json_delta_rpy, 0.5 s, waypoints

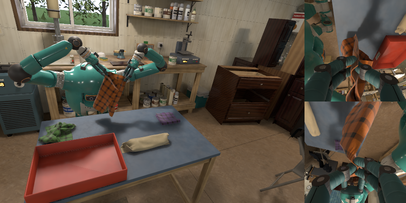R 318 61 336, 0 67 -74, -96 -21 -19, 0, tips 0 -7 144, 12 6 146, -12 5 145. L 308 188 286, 15 -52 -84, 99 5 15, 0, tips 0 4 143, 12 -5 145, -12 -6 146. Base. Camera 1330 -113 689, -79 40 -46, 40 91 11

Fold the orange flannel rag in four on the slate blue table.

{"right": {"position": {"x": -45.0, "y": 14.6, "z": -13.5}, "rotation": {"roll": 5.1, "pitch": 0.0, "yaw": -7.3}, "thumb": {"thumb_x": 0.0, "thumb_y": 18.7, "thumb_z": -10.8}, "index": {"index_x": 0.0, "index_y": -15.4, "index_z": -7.9}, "middle": {"middle_x": 0.0, "middle_y": -14.3, "middle_z": -7.9}}, "left": {"position": {"x": -40.3, "y": 24.1, "z": 24.2}, "rotation": {"roll": 16.5, "pitch": -2.1, "yaw": 1.3}, "thumb": {"thumb_x": 0.0, "thumb_y": -16.5, "thumb_z": -9.5}, "index": {"index_x": 0.0, "index_y": 13.5, "index_z": -6.1}, "middle": {"middle_x": 0.0, "middle_y": 15.0, "middle_z": -7.4}}, "base": {"forward": 0.0, "left": 0.2, "turn_left": 0.0}}
